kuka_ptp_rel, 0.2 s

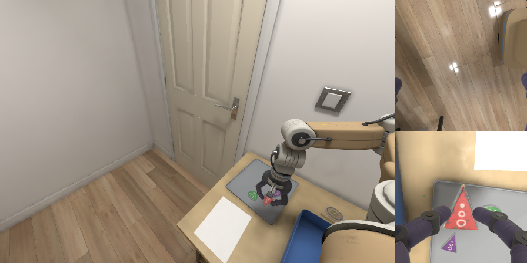R joints 72 82 -89 125 -77 -12 114, 236 -440 127, 0 0 -100, 95 30 0, 23, tips 0 -19 146, 0 20 147. L joints 131 24 78 107 71 33 -140, 133 615 339, 0 0 -100, 0 -100 0, 126, tips 0 75 146, 0 -74 147. Torso joints 550. Base. Head -30 35. Camera 93 -44 677, 71 -41 -58, -50 -87 0

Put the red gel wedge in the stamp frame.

R: PTP_REL {A1 -0.01, A2 0.10, A3 -0.01, A4 0.13, A5 0.03, A6 -0.03, A7 0.02}
R: GRIP(7.5)
L: PTP_REL {A1 0.04, A2 0.05, A3 -0.09, A4 0.06, A5 0.01, A6 -0.01, A7 -0.13}
SET_base({forward -47.2, left -14.6, turn_left -0.94})
